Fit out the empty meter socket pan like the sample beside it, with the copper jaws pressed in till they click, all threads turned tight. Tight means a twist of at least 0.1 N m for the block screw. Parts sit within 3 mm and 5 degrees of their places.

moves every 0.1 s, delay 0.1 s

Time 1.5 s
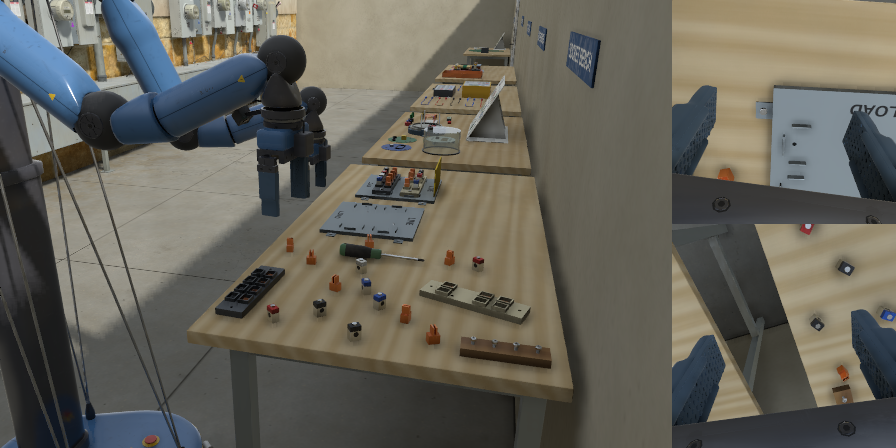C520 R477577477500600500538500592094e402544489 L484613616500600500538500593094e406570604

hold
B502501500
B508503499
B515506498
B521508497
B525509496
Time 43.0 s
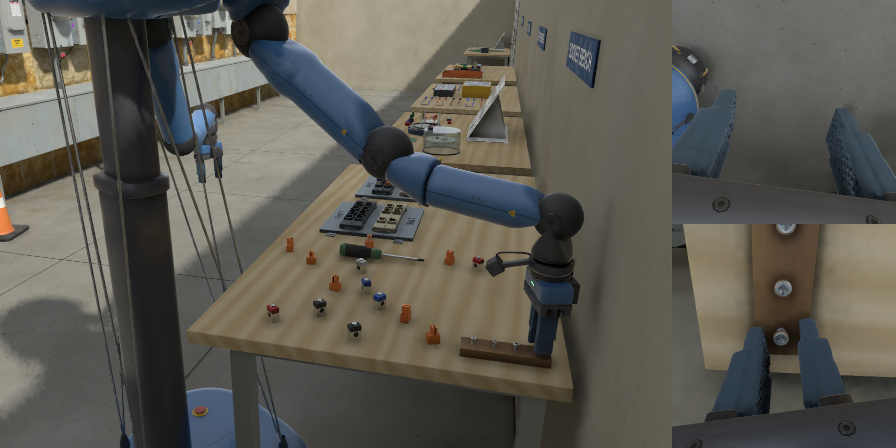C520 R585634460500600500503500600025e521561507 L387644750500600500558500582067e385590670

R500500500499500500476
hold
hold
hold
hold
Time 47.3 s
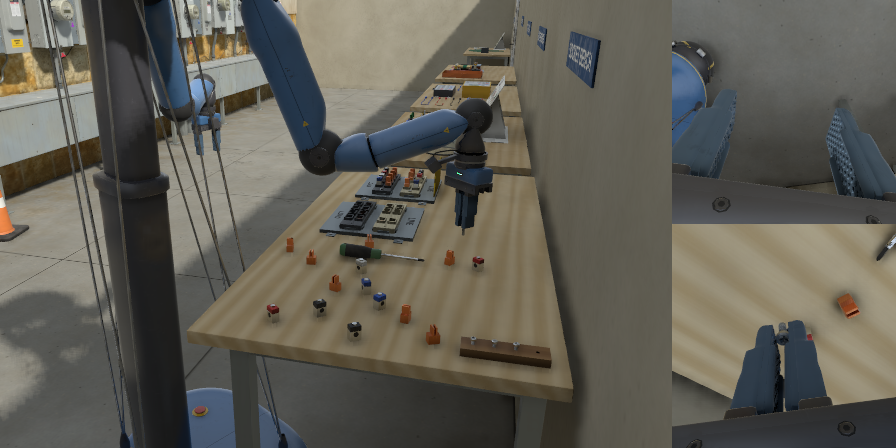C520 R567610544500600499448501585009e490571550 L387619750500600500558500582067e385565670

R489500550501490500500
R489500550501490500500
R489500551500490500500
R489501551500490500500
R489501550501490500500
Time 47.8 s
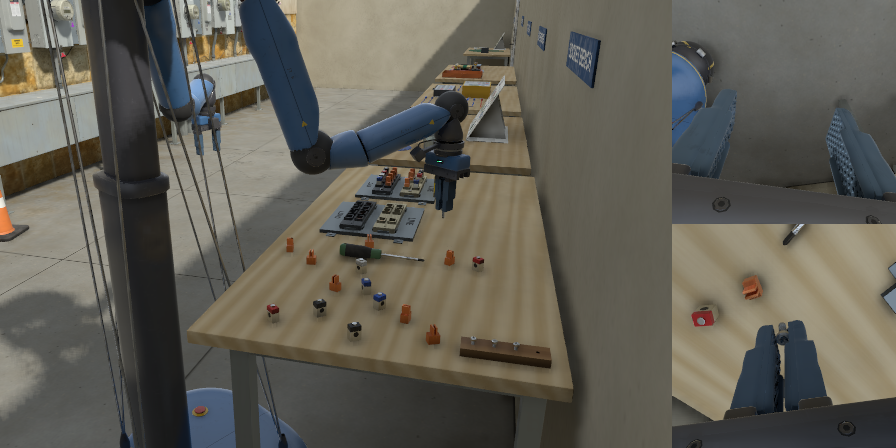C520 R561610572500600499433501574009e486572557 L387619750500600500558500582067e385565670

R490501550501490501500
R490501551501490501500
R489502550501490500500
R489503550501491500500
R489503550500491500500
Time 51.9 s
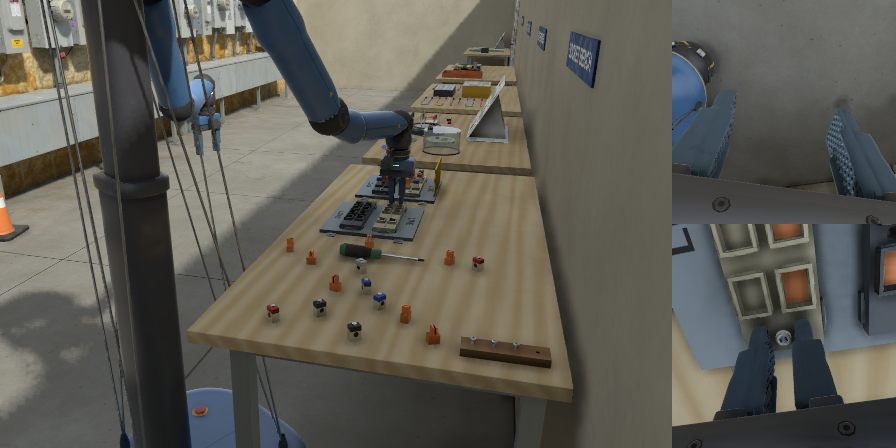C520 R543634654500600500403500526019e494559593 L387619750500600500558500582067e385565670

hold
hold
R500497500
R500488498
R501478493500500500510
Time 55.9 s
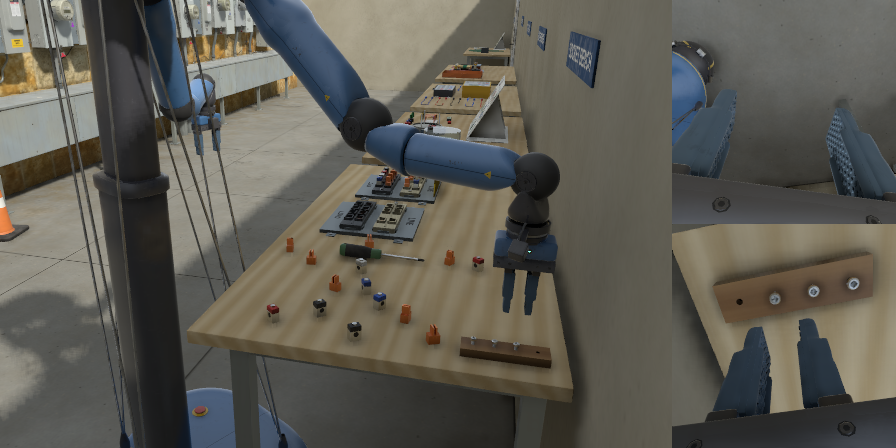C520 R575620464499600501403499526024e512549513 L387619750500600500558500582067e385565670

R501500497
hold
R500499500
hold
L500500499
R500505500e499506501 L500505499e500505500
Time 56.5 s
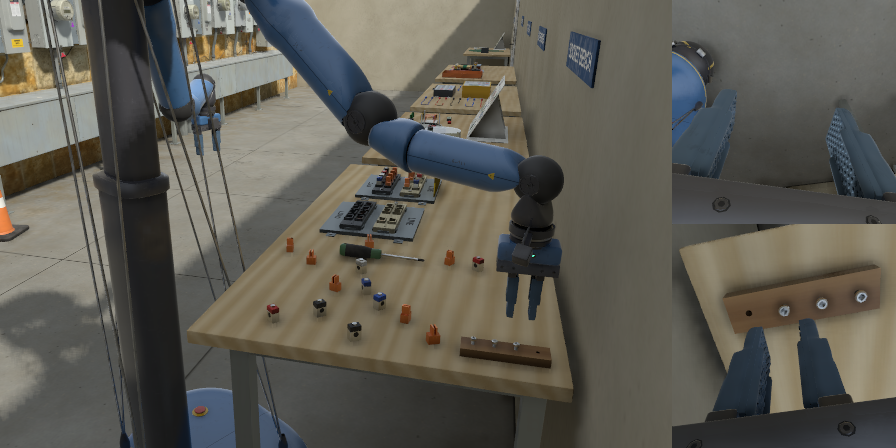C520 R576620462500600500403500526024e514546510 L387619750500600500558500582067e385565670

R500513500e499515501 L500513500e500513500
R500520501e499521500 L500519500e500520500
R500520501e500522500 L500520501e500521500
R500516500e499518500 L500517501e500518500
R500509499e500510500 L500509500e500510500
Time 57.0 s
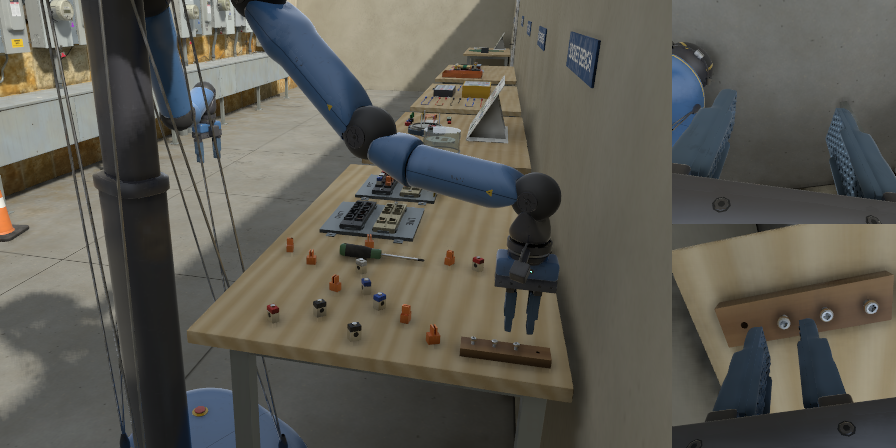C520 R576627462500600500403500526024e514554510 L387625750500600500558500582067e385573670

hold
hold
hold
hold
R501504502
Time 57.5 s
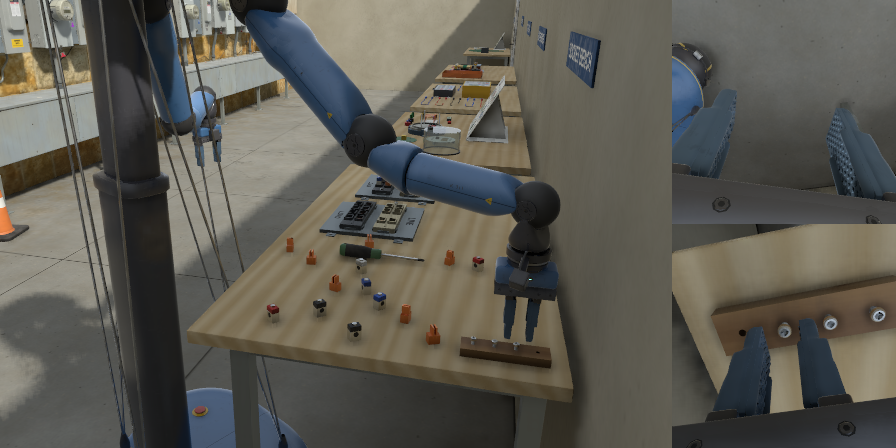C520 R576630462500600500403500526024e514556510 L387629750500600500558500582067e385575670

R502508504
R502508503
R501506501
R500505500
R500505500
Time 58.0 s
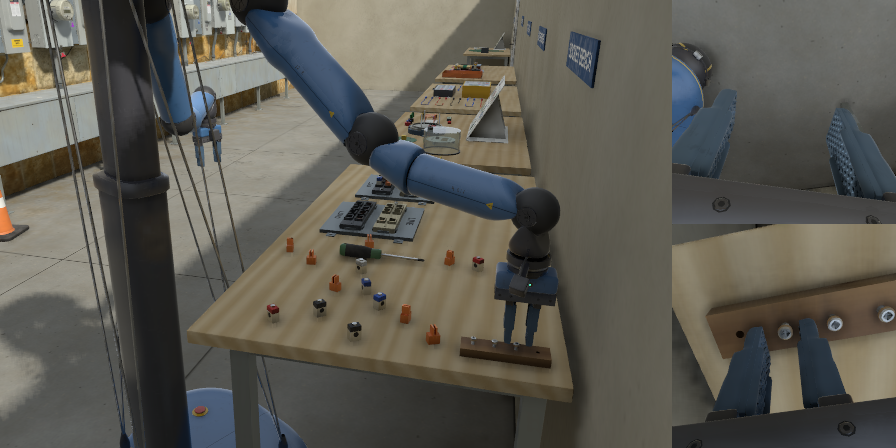C520 R576633463500600500403500526024e515556510 L387629750500600500558500582067e385575670

R500503500
hold
hold
R500500500500500499476
hold
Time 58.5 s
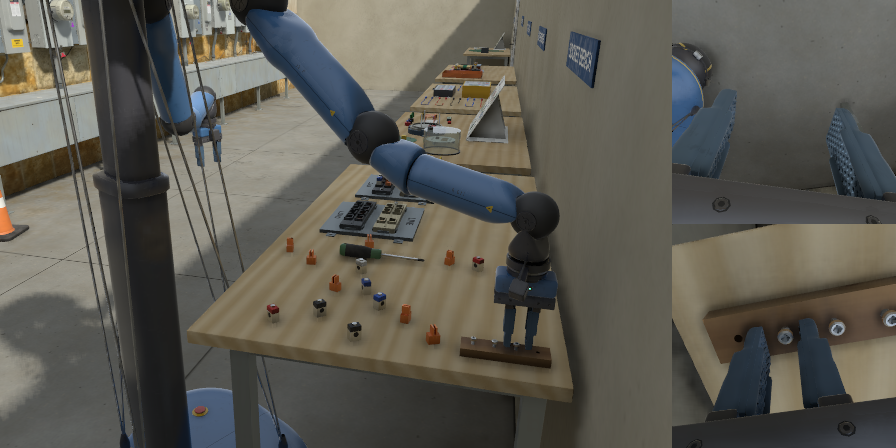C520 R576635463500600500403500526024e515555510 L387629750500600500558500582067e385575670

R499500500
hold
hold
hold
hold
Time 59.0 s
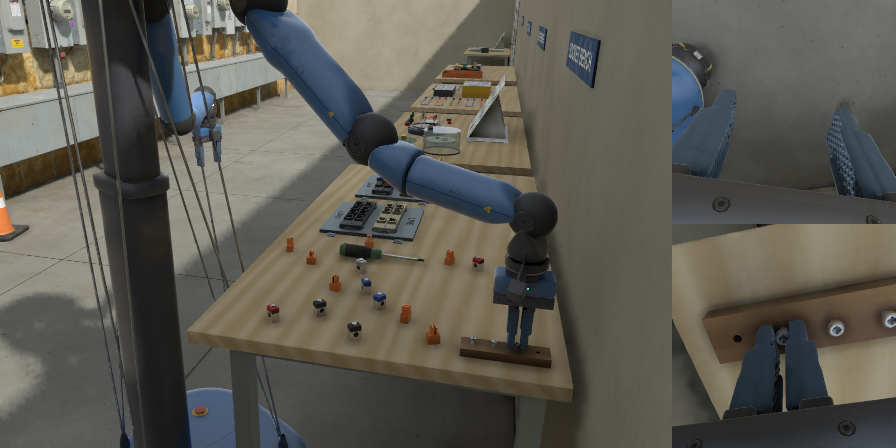C520 R576635463501600500403501526010e514556510 L387629750500600500558500582067e385575670

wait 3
R500497500e501496499 L500497500
R500490500e501489499 L500490500e500490500
R500483500e501482499 L500483500e500483500
R500479500e501479500 L499480500e500479500
R499480500e501479500 L499481500e500480500
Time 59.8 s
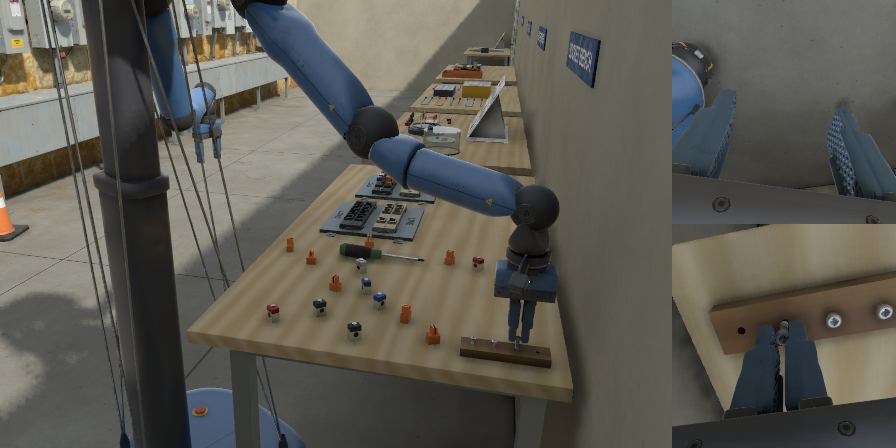C520 R576632463501600500403500526010e515552510 L388626750500600500558500582067e385571670

R499486500e501485500 L500486500e500486500
hold
hold
L500500500
hold
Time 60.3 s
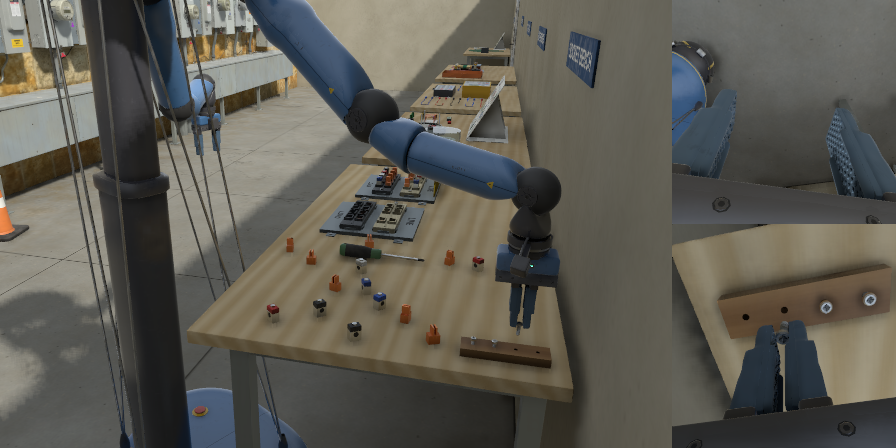C520 R576625463500600500403500526010e515545510 L387619750500600500558500582067e385565670

hold
R496498512
R492497527
R489498541
R487498548
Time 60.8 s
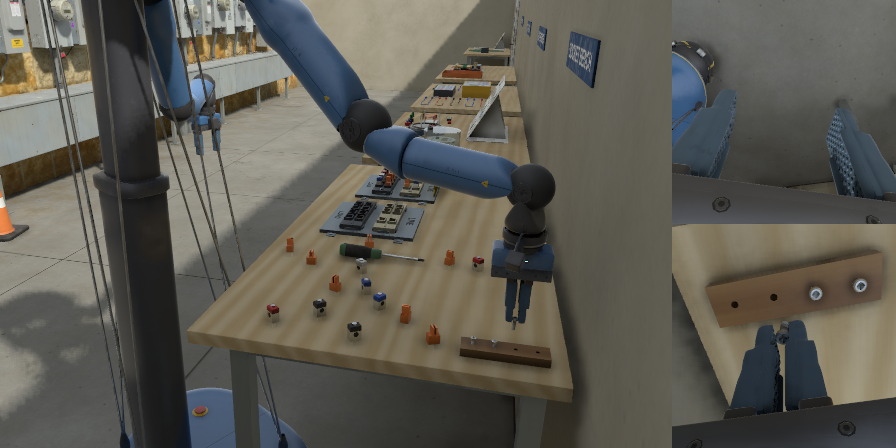C520 R575624468501600500403501526010e510552515 L387619750500600500558500582067e385565670

R485498552
R485499552
R485500551
R485500551
R485500551
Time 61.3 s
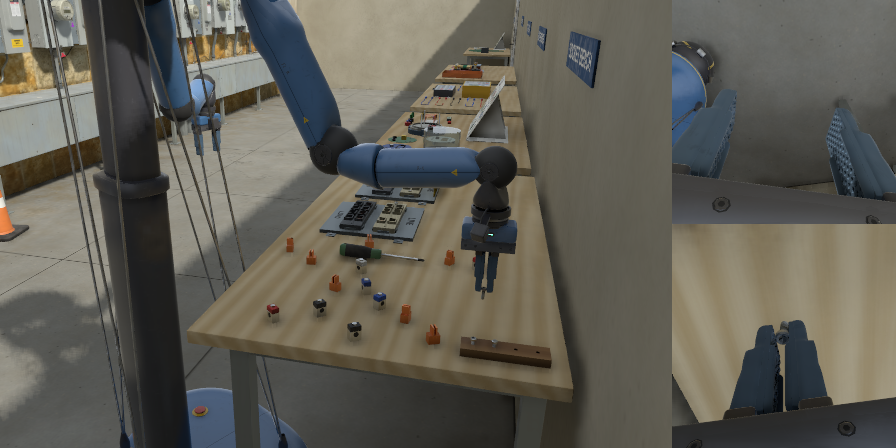C520 R567623496501600499403501526010e496567533 L387619750500600500558500582067e385565670

R486500551
R486500551
R486499551
R485500551501500501500
R485500550
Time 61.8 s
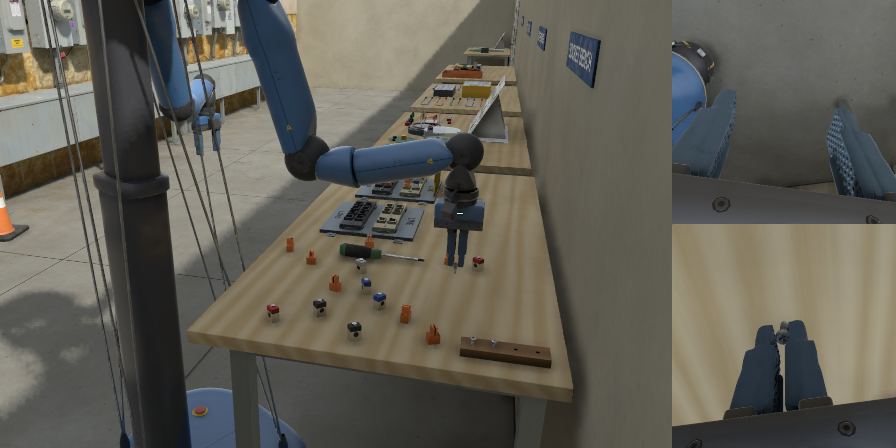C520 R559623524501600499403501526010e482573545 L387619750500600500558500582067e385565670

R486500550
R486500550
R486500550
R486500550
R486500551
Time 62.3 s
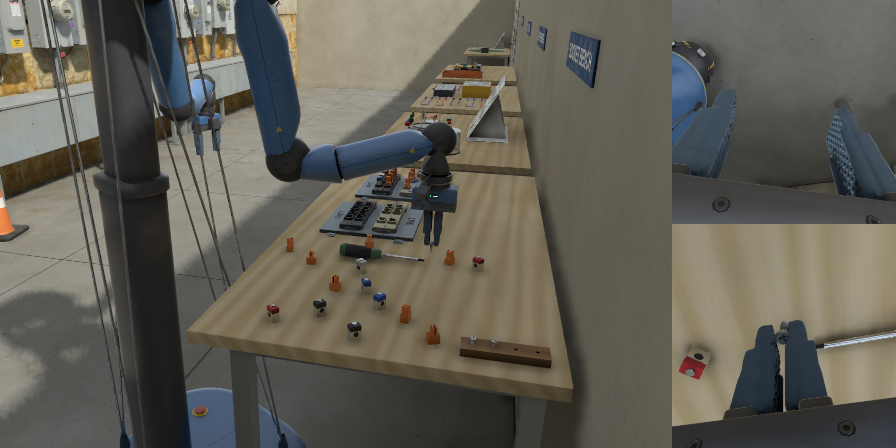C520 R551623552500600500403500526010e472575551 L387619750500600500558500582067e385565670

R486500551
R487500550
R487500550
R486500551
R486500551
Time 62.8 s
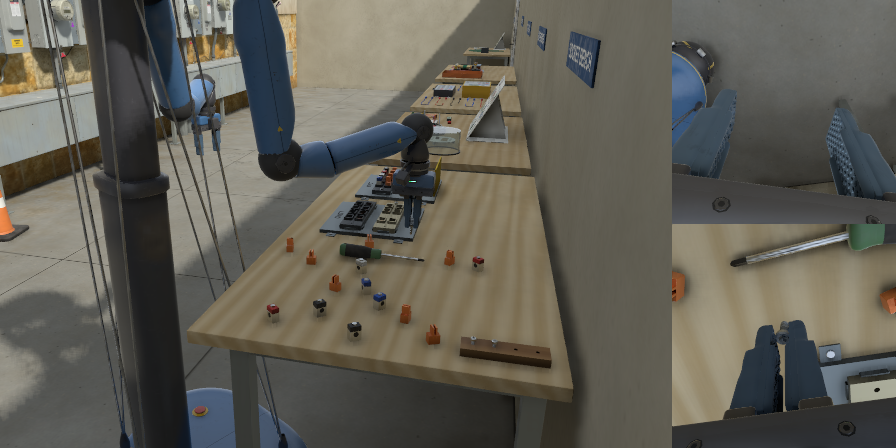C520 R544623580500600500403500526010e469576554 L387619750500600500558500582067e385565670

R487500551
R487500551
R487500551
R487501551
R487500551
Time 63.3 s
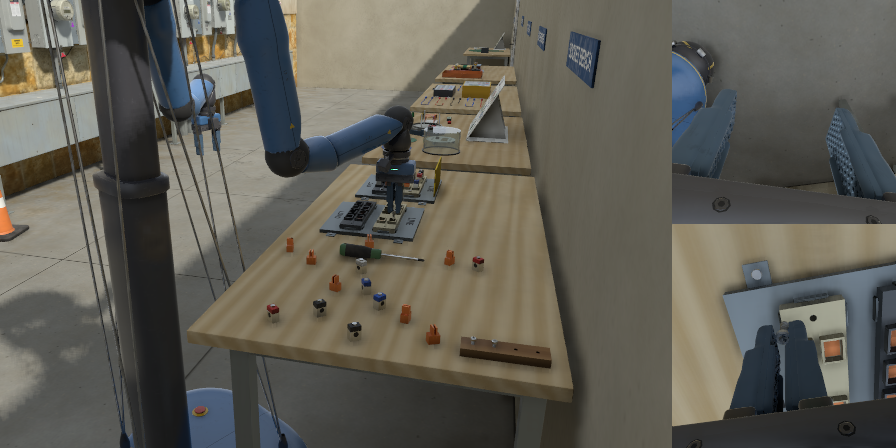C520 R537623605500600500403500526010e472575560 L387619750500600500558500582067e385565670

R486500551
R486500551
R486501551
R486501551
R487501550
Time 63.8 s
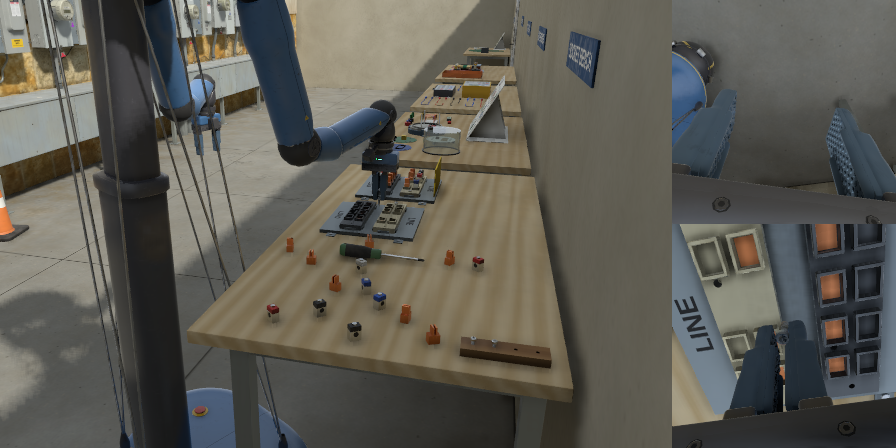C520 R528624636500600500403500526010e478572574 L387619750500600500558500582067e385565670

R487501548
R488503544
R492507530
R496509515
R498506505
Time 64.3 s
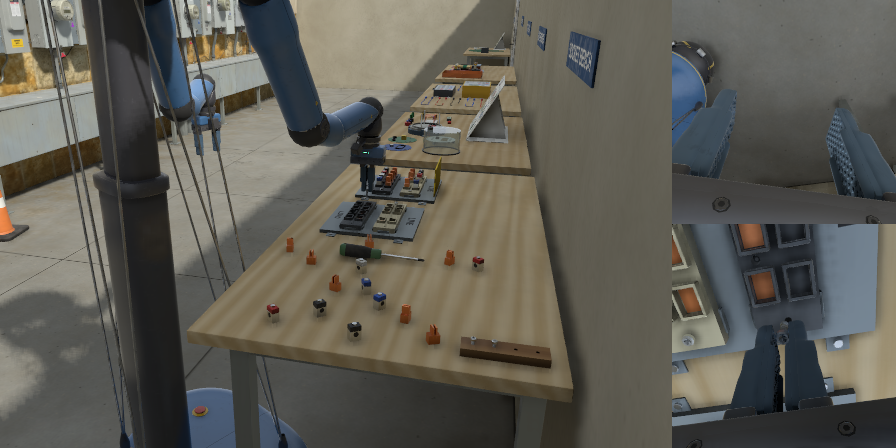C520 R522626659500600500403500526010e482565590 L387619750500600500558500582067e385565670

hold
hold
hold
R501501498499501500500
R502503498
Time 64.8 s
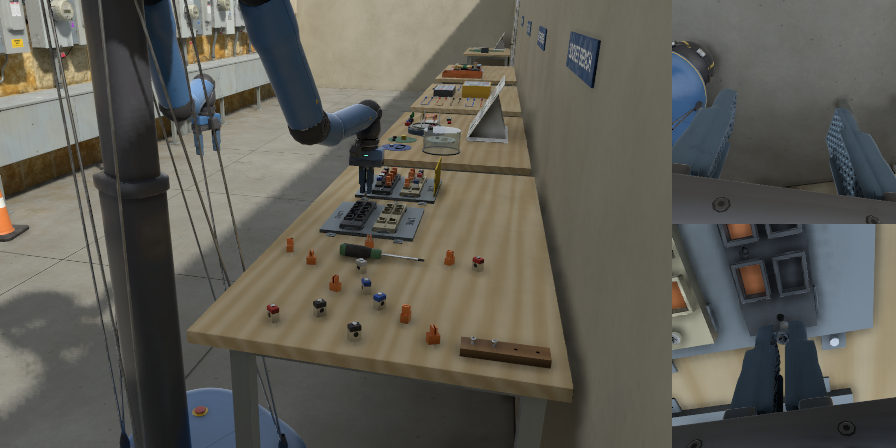C520 R521628661500600500403500526010e482564591 L387619750500600500558500582067e385565670

R502504498
R501505499
R500506499
R499506500
hold
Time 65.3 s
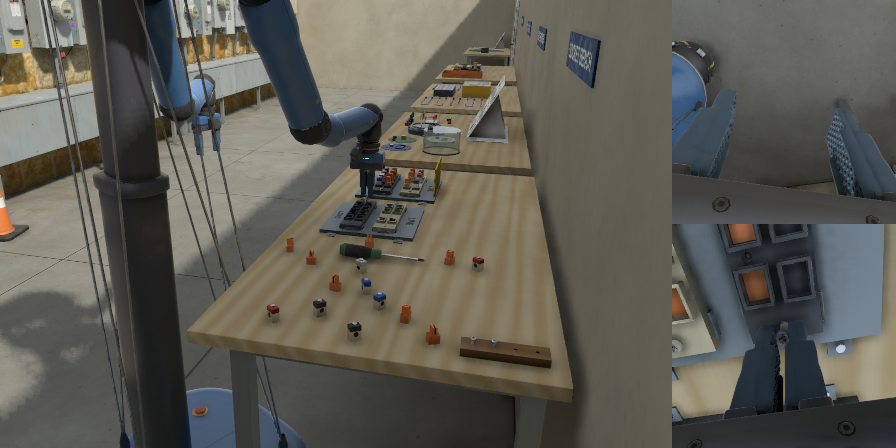C520 R522630660500600499404500526010e483564591 L387619750500600500558500582067e385565670

R500501500
hold
hold
R500502500
R500505500
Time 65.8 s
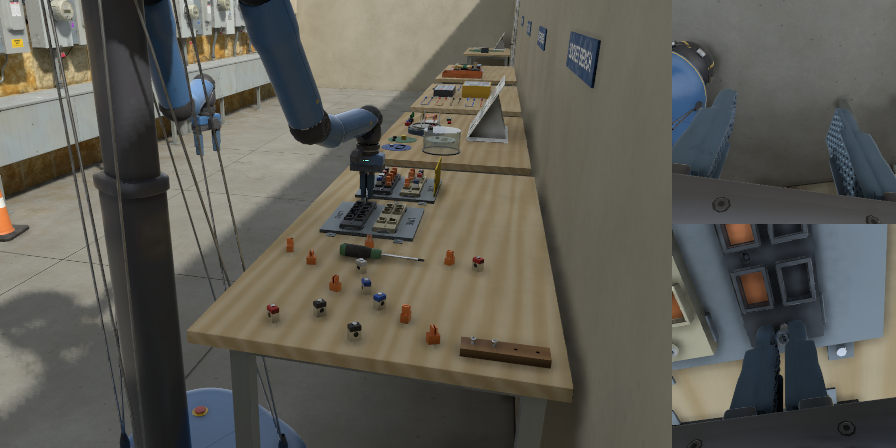C520 R522631660500600499404500526010e483564591 L387619750500600500558500582067e385565670

R500507500
R500506500
R500504499
hold
hold
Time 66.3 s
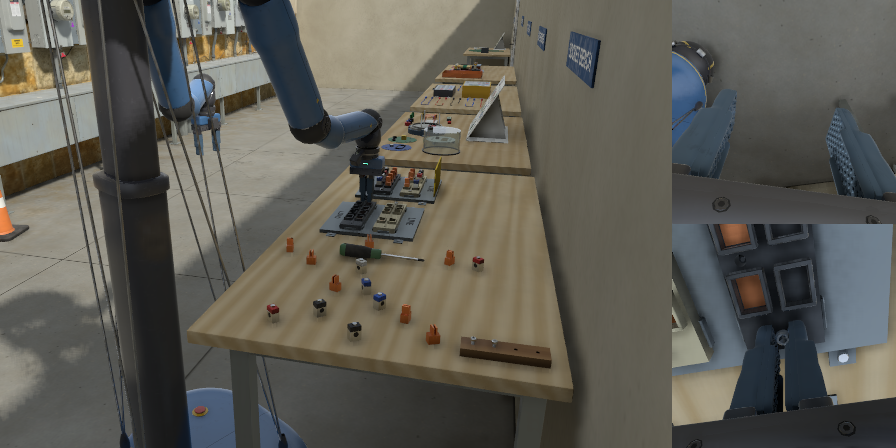C520 R522634660500600500404500526010e483564592 L387619750500600500558500582067e385565670

R500502499500500500510
R500502499500500500504
hold
hold
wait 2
R500494500
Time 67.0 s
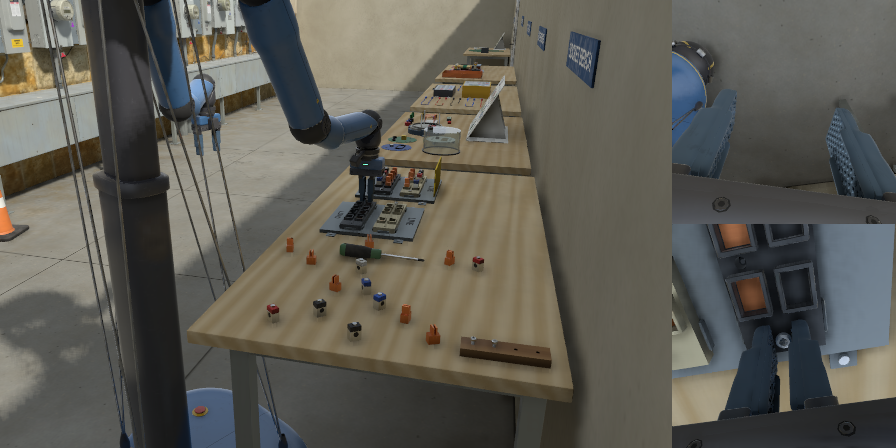C520 R522634660500600499404500526014e483564591 L387619750500600500558500582067e385565670

R500486500
R500478500
R500471500
R500471500
R500478499
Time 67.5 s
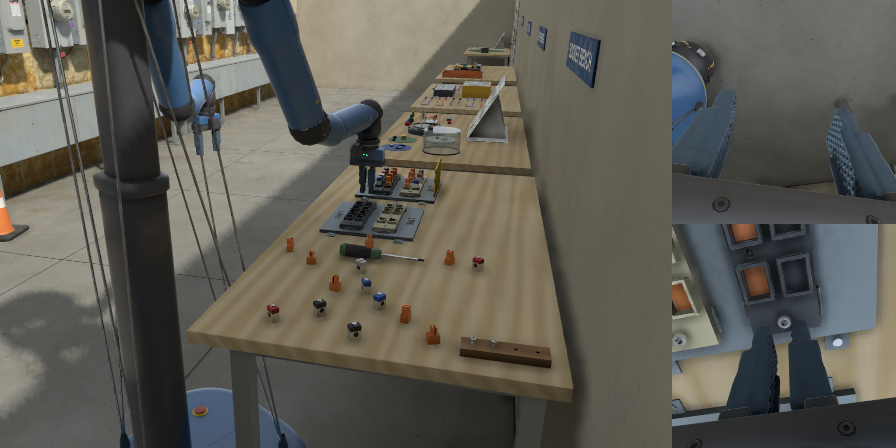C520 R522625660500600500404500526014e483564591 L387619750500600500558500582067e385565670

R500487499
R500495500
hold
hold
hold
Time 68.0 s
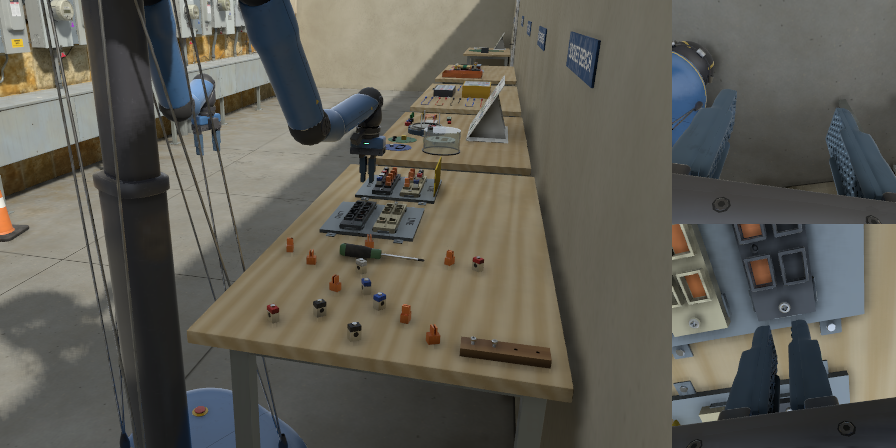C520 R522619660500600500404500526014e483564591 L387619750500600500558500582067e385565670

B500500496
B502502486
B504504470
B506506456
B508506444
B510507436
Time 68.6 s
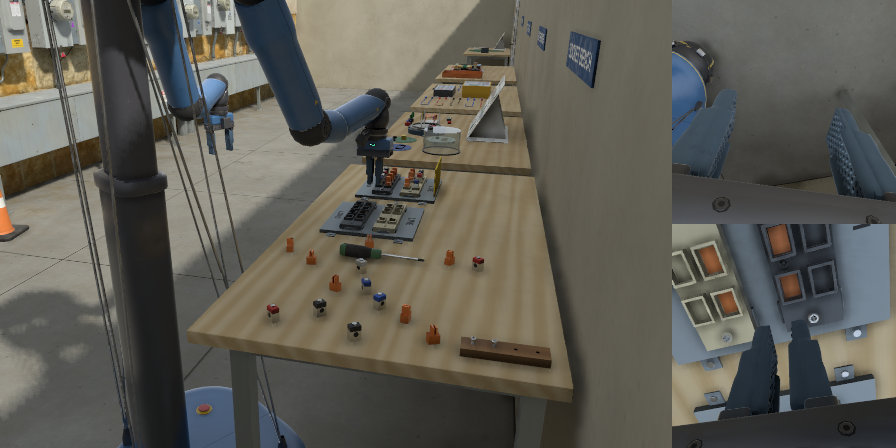C520 R528619652500600500406500534014e484564587 L402619753501600500564499577067e393565674

B510508432
B510508431
B509508434
B508507441
B506506451
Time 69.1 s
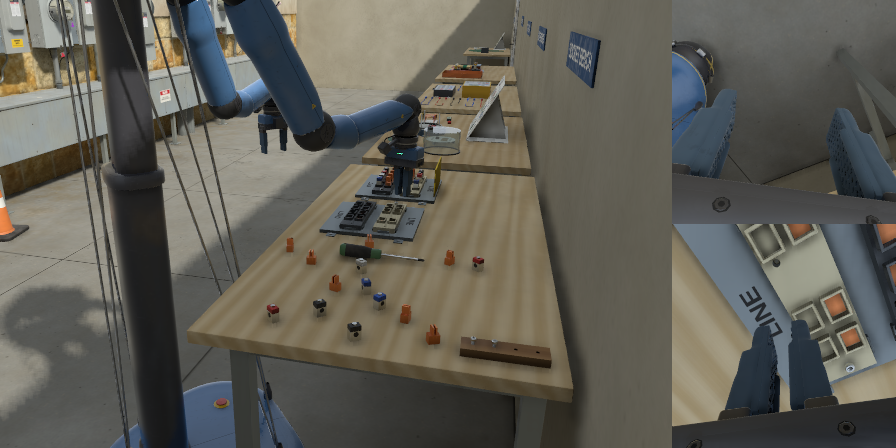C520 R546619626500600500418500557014e486564574 L449619756500600500581500558067e419565681

B505504464
R499499500 B503502479
hold
hold
hold
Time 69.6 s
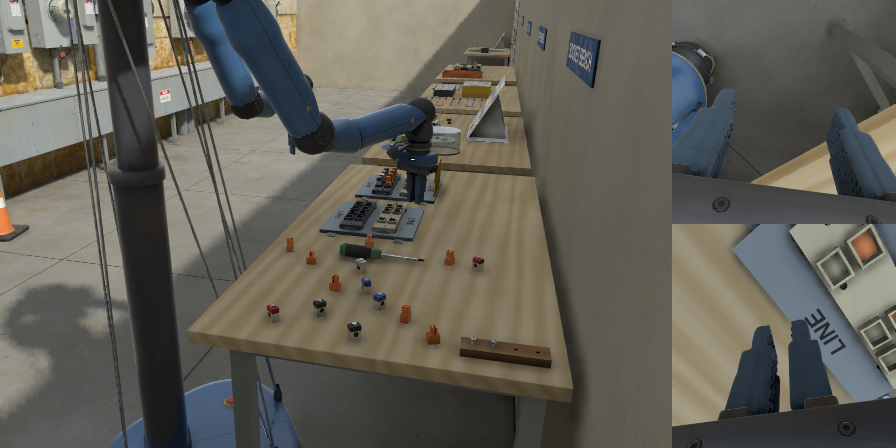C520 R551619613500600500425500566014e485564568 L470619753500600500588500548067e432565682

hold
hold
hold
R501500486500497500510
R502500471500494500500
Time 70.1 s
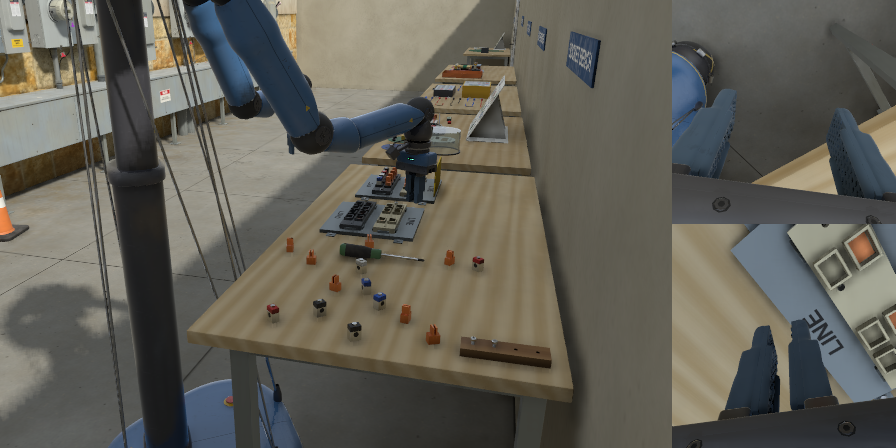C520 R551619613500600500425500566014e485564568 L469619753500600500588500548067e432565682

R501500459500492500500
R502499451500491500500
R502500447500490500500
R503500448500490500500
R503500448499490500500
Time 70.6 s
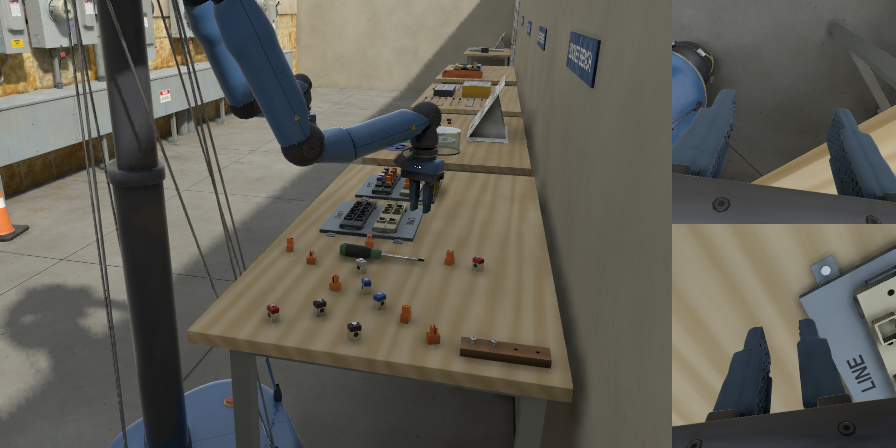C520 R552619590500600500416500554024e480569557 L469619753500600500588500548067e432565682

R503500448499490500500
R503500449500490500500
R502500449500490500500
R502500448499490500500
R503500447499490500500
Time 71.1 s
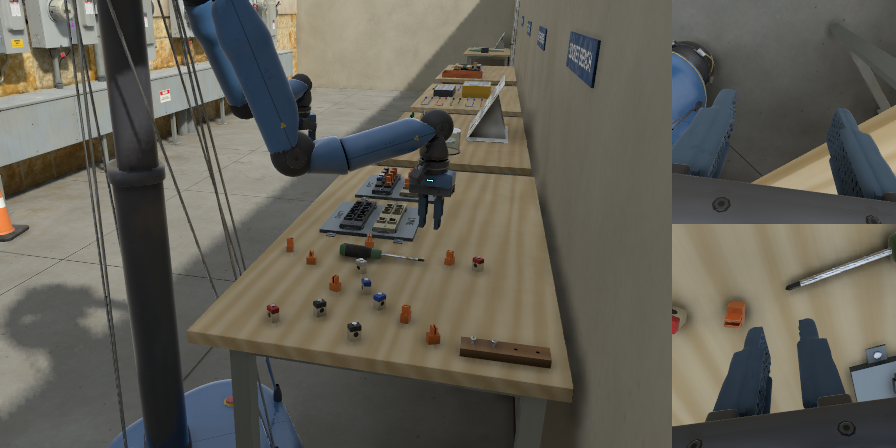C520 R553619562500600501407500537024e476572547 L469619753500600500588500548067e432565682

R503500448499490500500
R503500449500490500500
R503500449500490500500
R503500448499490500500
R503500448499490500500
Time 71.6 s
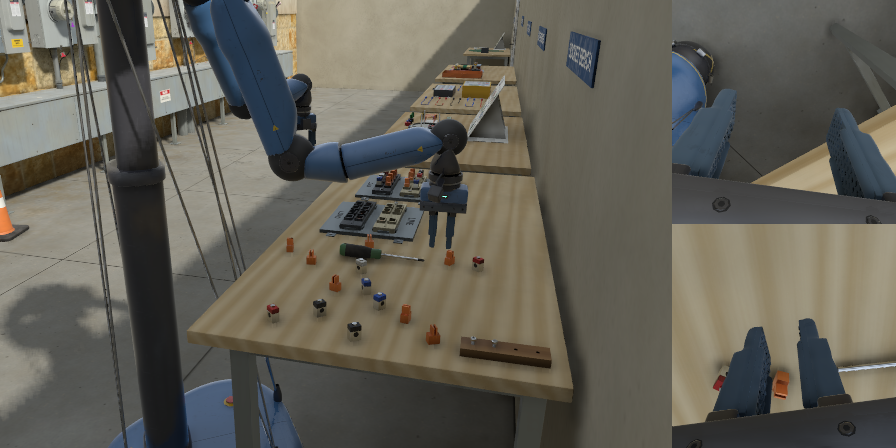C520 R555619536500600501402500520024e476572540 L469619753500600500588500548067e432565682

R503501448499489499500
R503502448499489499500
R502502448500490500500
R503502448500490500500
R503504449499490500500
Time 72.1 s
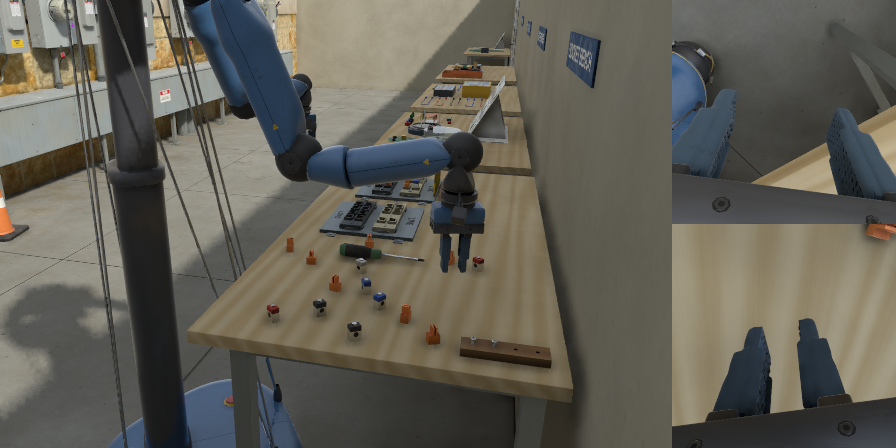C520 R556620504500600500400500498024e481569530 L469619753500600500588500548067e432565682

R503505449499490500500
R503507449500490500500
R503510450500490500500
R502514455499491500500
R501516468499493499500
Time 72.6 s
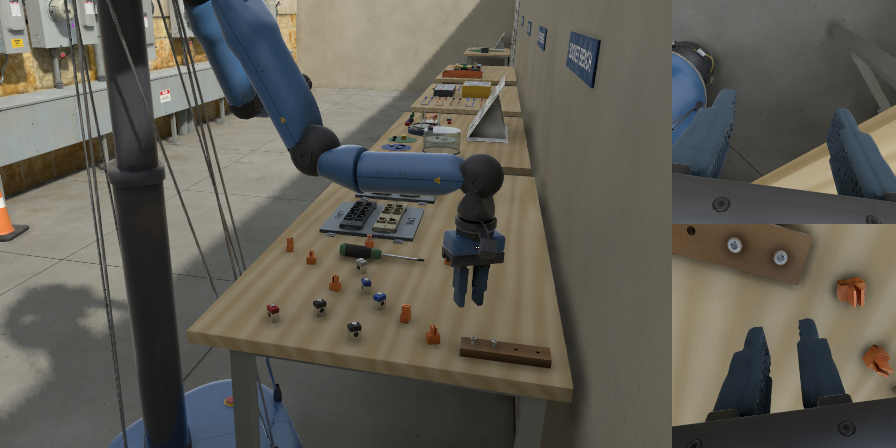C520 R558624476500600501402500479024e489562517 L469619753500600500588500548067e432565682

R501515482499495499500
R501509492
R500503499
R500500501
R500500501500500500500
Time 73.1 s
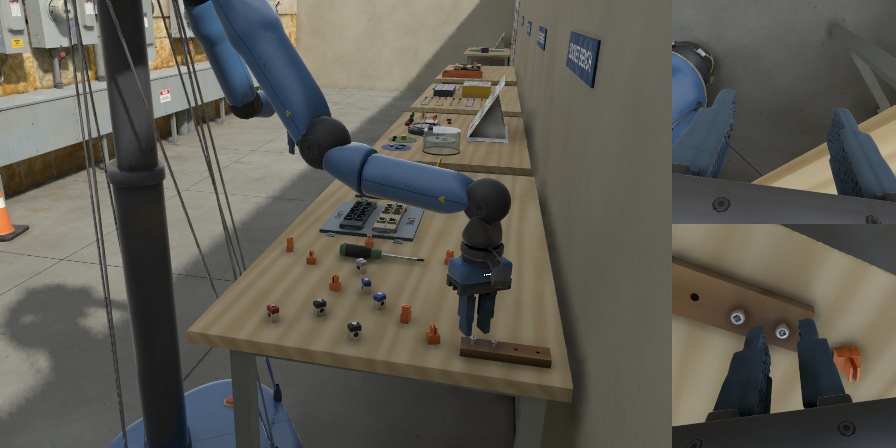C520 R558630466500600500404500471024e493558511 L469619753500600500588500548067e432565682

hold
hold
R501506500
R501511501
R501510501
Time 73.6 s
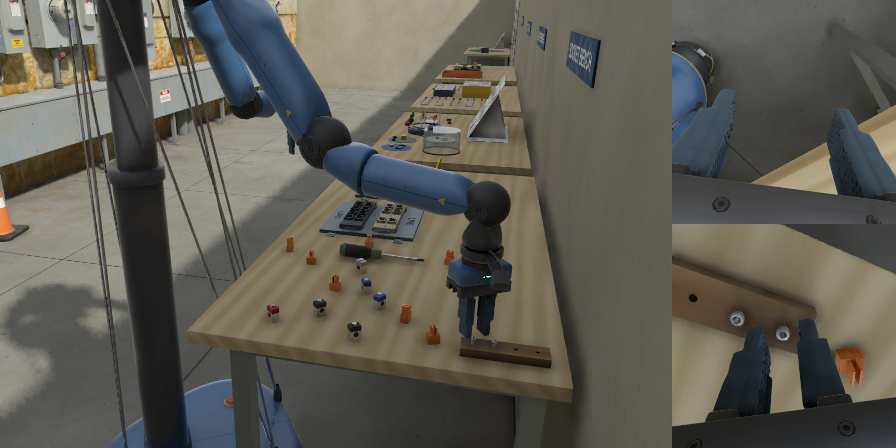C520 R558632466500600500404500471024e493558511 L469619753500600500588500548067e432565682

R501507500
hold
R499501500
R499500500500500500476
hold
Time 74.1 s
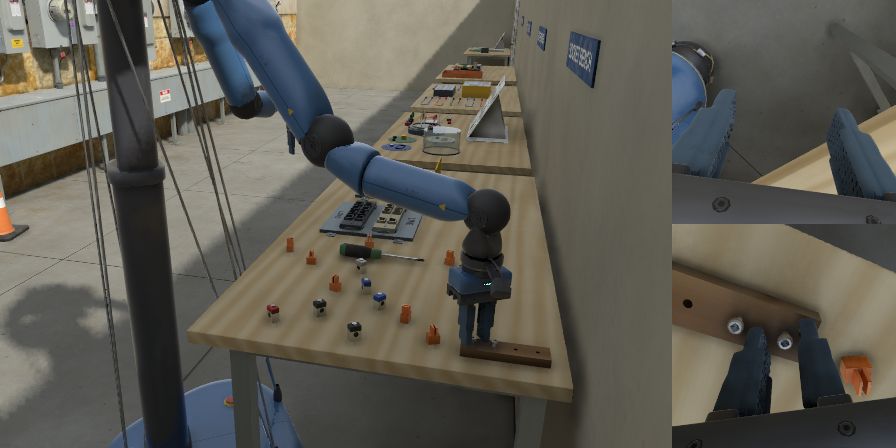C520 R558635467500600500404500471024e494557510 L469619753500600500588500548067e432565682

hold
hold
hold
hold
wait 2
R500488500 L504500492500489500460
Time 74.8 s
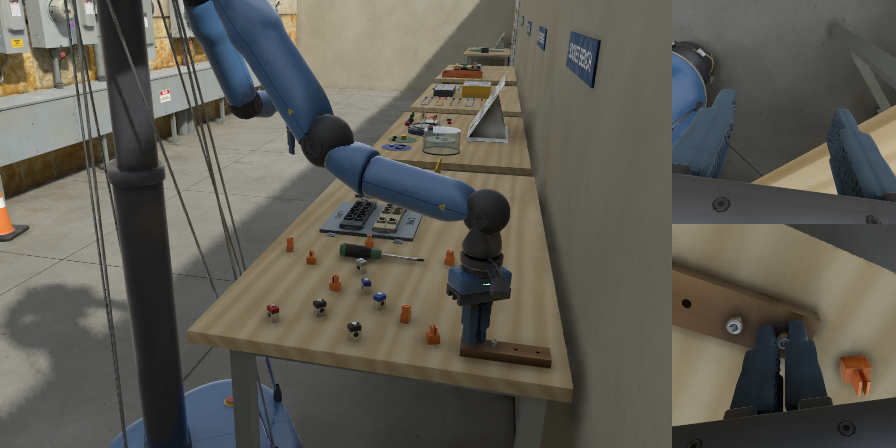C520 R558635467500600500404500471010e494557510 L469619753500600500588500548067e432565682

R500477502 L510500482500476500460
R497477509500499500500 L515500473500467500460
R493483518500497500500 L518500467500460500460
R488489532500494501500 L520500463500457500467
R485494544501491501500 L520499463500457500500
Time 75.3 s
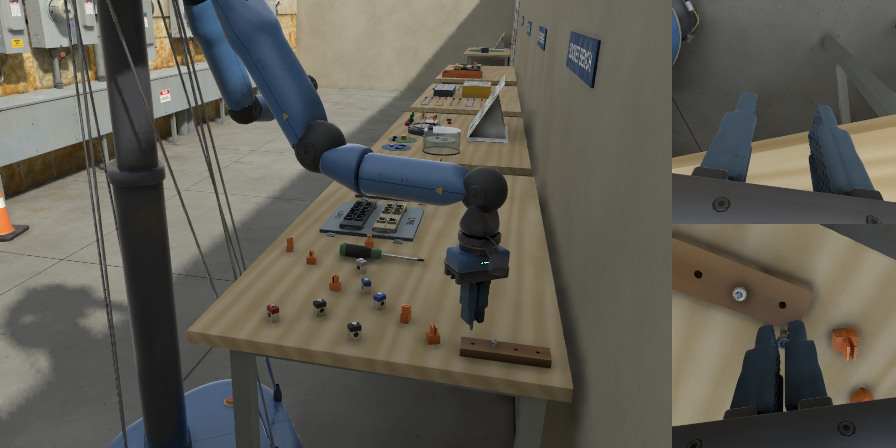C520 R557626471501600500405500469010e490561515 L475619742500600500556499583033e432568675

R483497550501490500500 L520500464499457500500
R483498551500490500500 L520501464499456500500
R483499550500490501500 L520500463500456500500
R483499549501489501500 L521499463500457499500
R483500549501489500500 L521500463500457499500
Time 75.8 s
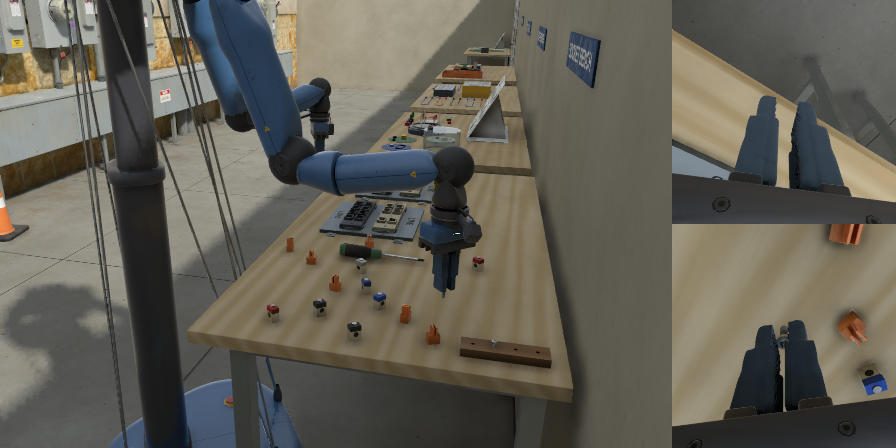C520 R548623497500600499412500453010e476571530 L487619721500600501477499597014e431571664

R483500549501490500500 L520500463499457500500
R483500549501490500500 L520500463499456500500
R483500550501490500500 L520500464499456500500
R483500550500490500500 L520501464500457499500
R483500550500490500500 L521501464500456499500
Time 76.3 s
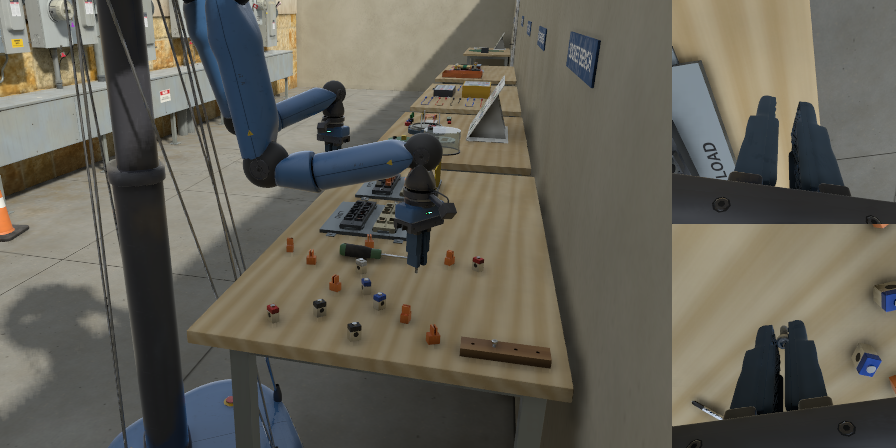C520 R539623524500600500423500436010e461575539 L498619701499600500413499550014e432573657

R483500549501490501500 L521501463499456500500
R484500549501490501500 L520501463499457500500
R484500549501490500500 L520503463500457499500
R483501550501490500500 L521504464500456499500
R484501550501490500500 L521505464500456500500
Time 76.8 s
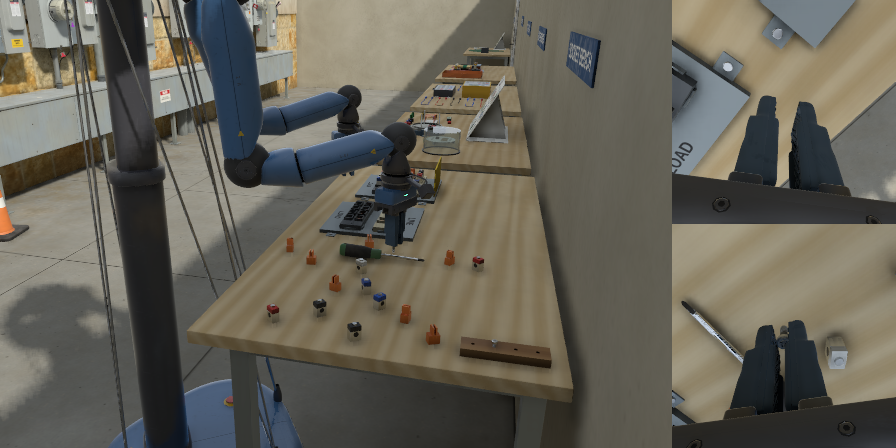C520 R530623551500600499436499423010e452576543 L509620680500600500405500470014e435573652

R484501549501490500500 L520508465500457500500
R484500549501490500500 L518511467500457499500
R484500550501490500500 L516514471499458499500
R484501550500490501500 L510515481499468499500
R484501551500490501500 L505513491500480500500
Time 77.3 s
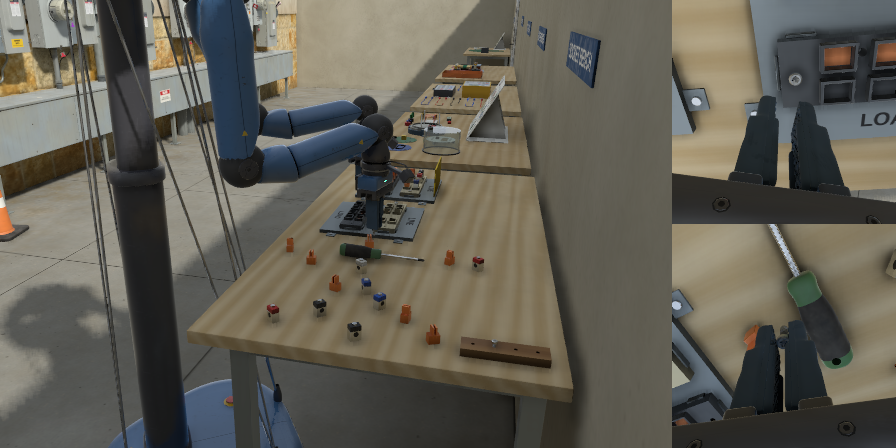C520 R521623578500600500452500412010e450576543 L520626662500600500456500410014e441571648

R484502551501490500500 L502507497500490500500
R484502550501490500500
R485503548501491500500
R487504543501493500500
R491508530501496501500
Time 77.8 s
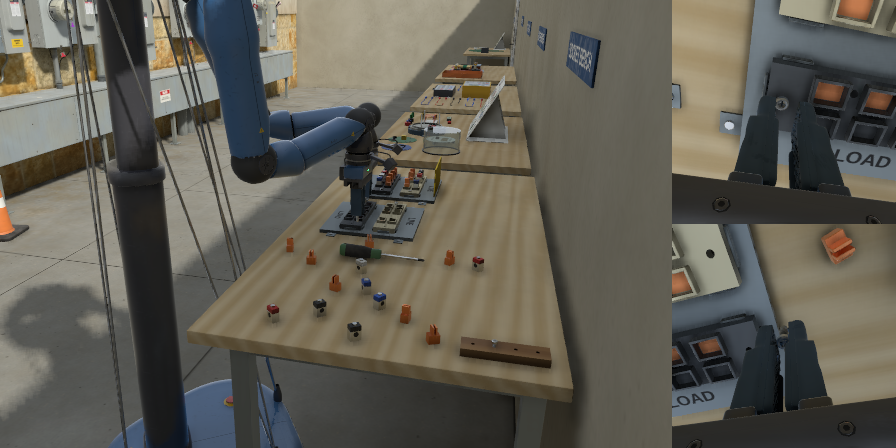C520 R512624605500600499470499405010e455575550 L521629659500600500474500403014e442571648

R495510516
R498507506
R500502501
hold
hold
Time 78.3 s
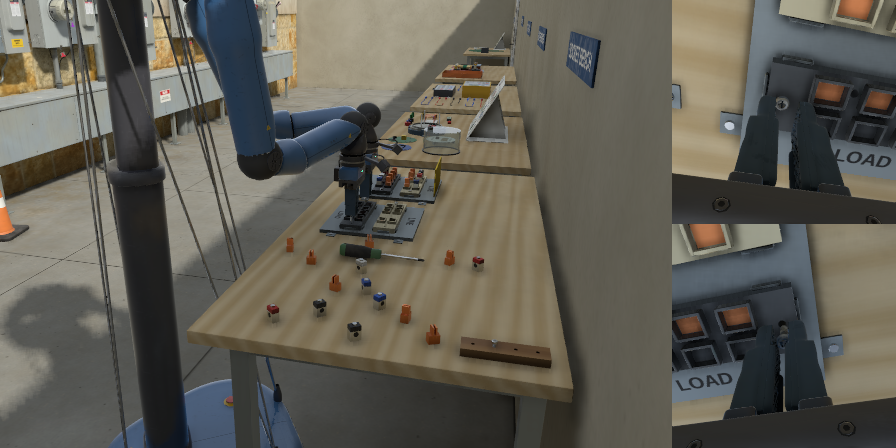C520 R509628614499600500473500404010e457575553 L521629659500600500474500403014e442571648

R500503501500500499500 L500500500
R500507501
R500508501
R500507500
R500504500500499500500
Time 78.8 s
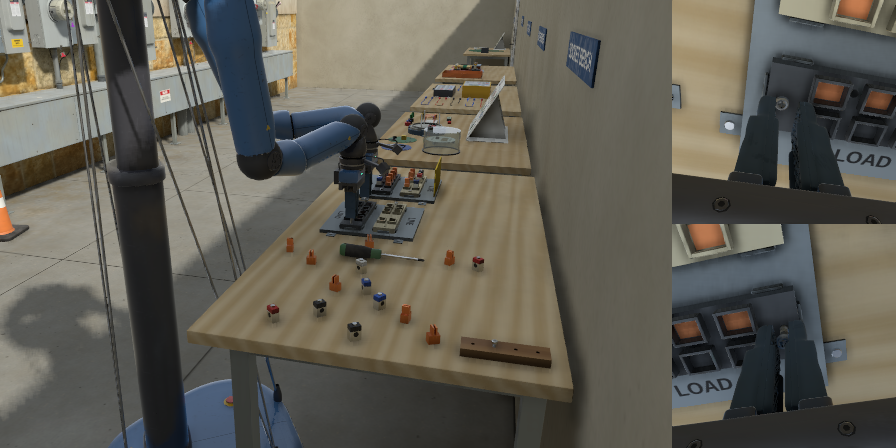C520 R509630614500600500473500404010e457575553 L521629659500600500474500403014e442571648

hold
hold
R500502500
R500506500
R500507500
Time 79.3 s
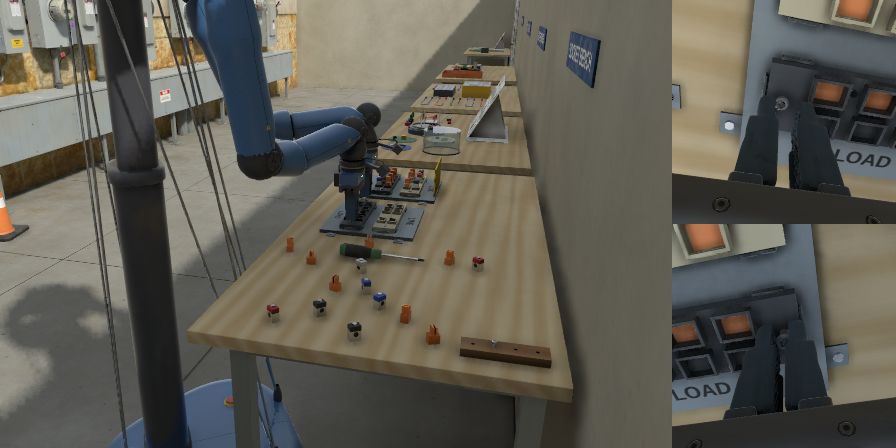C520 R509632614500600500474500403010e457575553 L521629659500600500474500403014e442571648

R500506500
hold
hold
hold
L501505501
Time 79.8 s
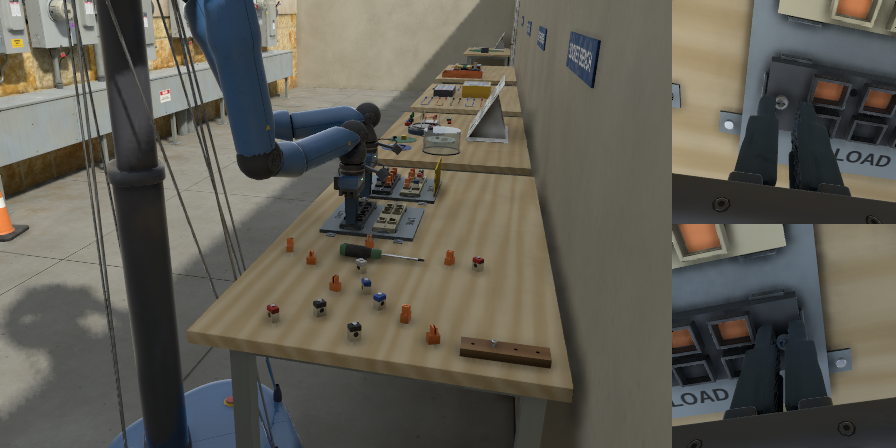C520 R509634614500600500474500403010e457575553 L521629659500600500474500403014e442571648

L502509501500500499500
L502511501
L501510501
L500505500
L500501500
